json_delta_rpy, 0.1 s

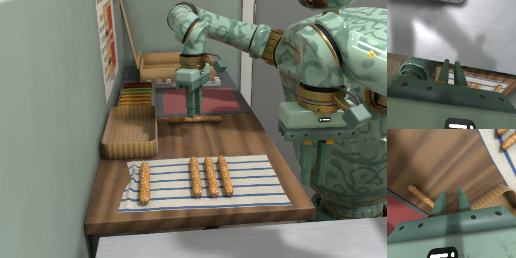R 456 -134 74, 0 2 -100, 72 69 1, 27. L 434 344 122, 0 0 -100, 95 -30 0, 12. Base. Camera 810 809 448, -32 -86 -39, -93 36 -2

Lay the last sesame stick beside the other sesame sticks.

{"right": {"position": {"x": -6.7, "y": -19.3, "z": 1.7}, "rotation": {"roll": 0.0, "pitch": 0.0, "yaw": 5.2}}}
